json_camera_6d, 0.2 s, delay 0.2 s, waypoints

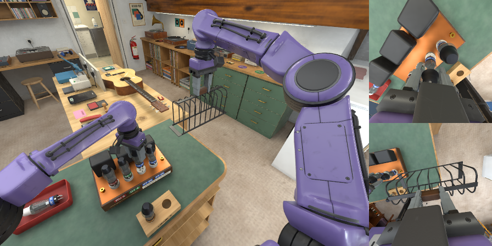R 68 -131 591, 1 77 63, 81 -37 45, 44. L -192 131 601, 0 77 63, 92 25 -31, 43. Base. Camera 645, 0 -77 -63
{"right": {"position": [0.068, -0.131, 0.591], "rotation": [-0.583, -0.512, 0.632, 0.813, -0.372, 0.448], "gripper": 0.044}, "left": {"position": [-0.192, 0.131, 0.601], "rotation": [0.397, -0.582, 0.710, 0.918, 0.248, -0.310], "gripper": 0.043}, "base": [0.000, 0.000, 0.000]}

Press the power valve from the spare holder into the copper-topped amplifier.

{"right": {"position": [0.068, -0.131, 0.590], "rotation": [-0.576, -0.517, 0.633, 0.818, -0.365, 0.445], "gripper": 0.033}, "left": {"position": [-0.191, 0.134, 0.603], "rotation": [0.397, -0.582, 0.709, 0.918, 0.249, -0.309], "gripper": 0.033}, "base": [0.001, 0.000, 0.001]}
